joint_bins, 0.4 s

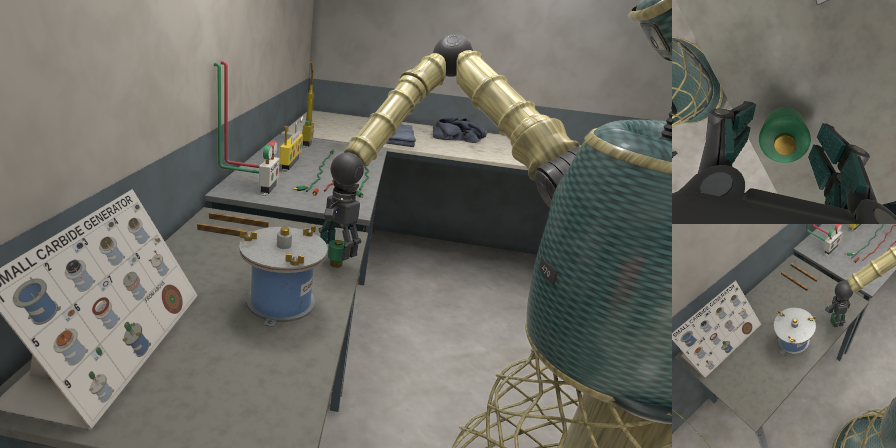R joints 144 56 13 124 -81 -53 5, 570 -402 56, 0 0 -100, 64 -76 0, 79. Torso joints 567. Camera 698 770 660, -9 -91 -41, -99 5 10

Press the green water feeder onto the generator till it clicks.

124 127 128 127 125 131 130 181 128
